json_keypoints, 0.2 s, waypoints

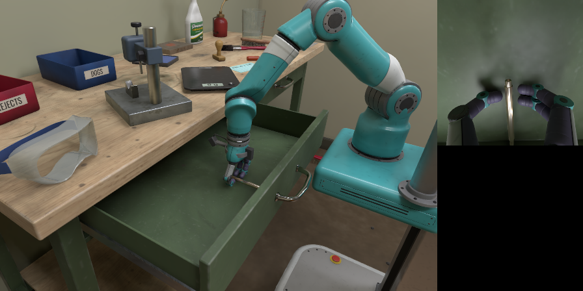R 359 276 -1, 0 0 -100, 3 -100 0, 20, tips 0 -18 108, 10 17 109, -10 17 109. Camera 40 867 502, 47 -73 -50, -84 -55 2
{"arm": {"points": [358.6, 275.8, 118.9, 358.1, 296.0, -1.0, 359.3, 255.9, -1.1], "thumb": [0.0, -17.7, 108.2], "index": [9.7, 16.8, 109.0], "middle": [-9.7, 16.8, 109.0]}}

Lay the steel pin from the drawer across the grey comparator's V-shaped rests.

{"arm": {"points": [358.3, 275.8, 116.6, 357.9, 296.2, -3.4, 359.1, 255.8, -3.4], "thumb": [0.0, -17.3, 108.6], "index": [9.7, 17.1, 109.2], "middle": [-9.7, 17.1, 109.2]}}
